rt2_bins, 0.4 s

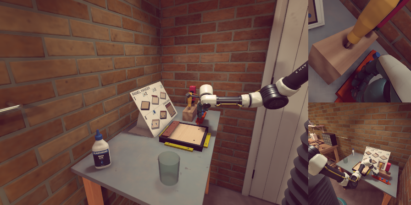R 390 -583 44, 1 0 -100, -9 -100 0, 3, tips 15 38 124, 24 56 125, 6 56 125, -10 41 60, -22 41 54. Base. Camera 578 384 448, 12 -95 -30, -99 -12 -4

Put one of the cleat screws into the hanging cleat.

0 154 155 163 128 128 152 254 128 128 128 128 128 128 128 128 128 128 128 128 128 128 128 128 128 128
